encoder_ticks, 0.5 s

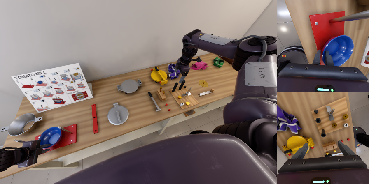R joints 101 54 -122 59 -73 17 20, 538 -498 198, 0 0 -100, -97 26 0, 103. L joints 87 90 -130 99 -28 -2 -10, 387 465 54, 32 -11 -94, 91 -23 34, 15. Torso joints 887. Base. Head -20 53. Camera 125 -25 729, 56 -20 -80, -34 -94 0
3196,2668,665,2721,1212,2239,2280,103,3039,3077,570,3180,1732,2029,1938,15,887,0,0,2048,1825,2654

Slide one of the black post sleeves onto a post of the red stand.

3196,2665,664,2717,1211,2241,2279,36,3037,3075,569,3177,1735,2031,1939,15,887,0,0,2048,1825,2654
